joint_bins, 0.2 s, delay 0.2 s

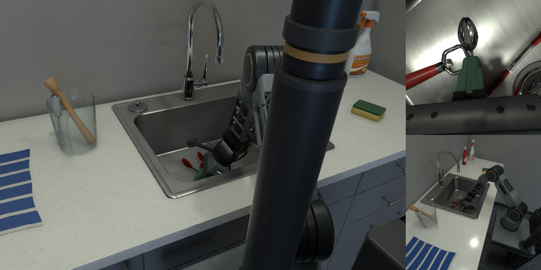R joints 21 45 109 59 39 42, 502 -66 29, 25 48 -84, 91 -42 2, 0. Torso joints 455. Camera -239 354 741, 73 -41 -54, -46 -88 5

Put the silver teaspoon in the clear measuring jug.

123 131 122 127 128 135 0 128
